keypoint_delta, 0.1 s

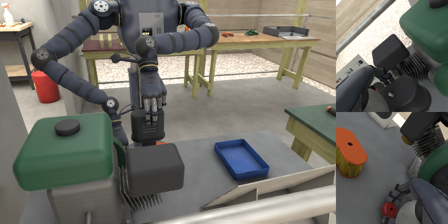R -178 616 732, 1 100 0, 40 0 -91, 24, tips 15 26 124, 23 65 125, 6 66 125, -10 43 55, -22 42 50. L -57 355 627, 1 100 0, -25 0 97, 74, tips 15 -2 125, 24 -91 126, 6 -91 125, -10 -40 66, -21 -39 60. Base. Camera 633, 1 48 88, 100 -2 0

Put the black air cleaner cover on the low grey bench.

R500500500506501487494501513t501507498i500496499m500497499r500500500l501500500 L500500500502500491497500508t500493500i500507500m500508500l500500499 B500500500
